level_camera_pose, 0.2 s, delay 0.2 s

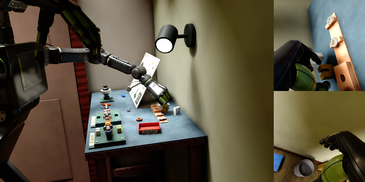R -141 43 482, -1 100 0, 100 1 -6, 96, tips 15 -12 123, 21 106 124, 4 106 125, -13 107 122, -28 104 102. L 114 419 1223, 45 87 21, -44 0 90, 25, tips 15 -19 125, 15 -75 126, 6 -44 74, -10 -40 66, -22 -39 60. Base. Camera 459, -2 26 97, 100 8 0
R465511371499600500600501494096t500500500i500500500m500500500r500500500l500500500 L528605556545587521456500590025t500500500i500500500m500500500r500500500l500500500 B500500500

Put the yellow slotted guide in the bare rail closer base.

R465511370 L528605556545587521456500590020t500494500i500506500m500500499l501500499
